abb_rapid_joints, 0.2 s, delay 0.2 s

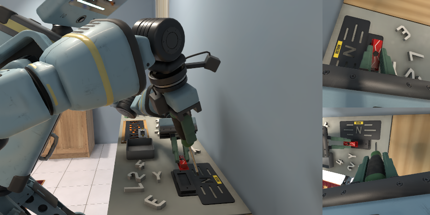R joints -27 82 76 123 -78 84 -161, 403 -426 208, 34 27 -90, 18 -96 -22, 29. L joints 87 -10 -65 76 -112 66 -25, 448 -255 75, -7 -70 -71, -99 11 -1, 17. Torso joints 378. Base. Camera 235 -927 381, 22 95 -22, 97 -23 -1
T_ROB_R: MoveAbsJ [-26.6,82.2,75.7,122.9,-78.0,83.6,-160.9], vmax, fine, tool0;
T_ROB_R: g_MoveTo 28.9;
T_ROB_L: MoveAbsJ [87.5,-9.6,-65.5,76.3,-111.6,66.0,-25.3], vmax, fine, tool0;
T_ROB_L: g_MoveTo 17.2;
Set_torso [377.7];
Set_base [0.0,0.0,0.0];

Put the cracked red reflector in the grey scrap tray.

T_ROB_R: g_MoveTo 0.0;
T_ROB_L: MoveAbsJ [83.9,3.6,-63.2,97.2,-111.6,71.1,-18.7], vmax, fine, tool0;
T_ROB_L: g_MoveTo 14.2;
Set_base [-0.1,-0.1,0.0];
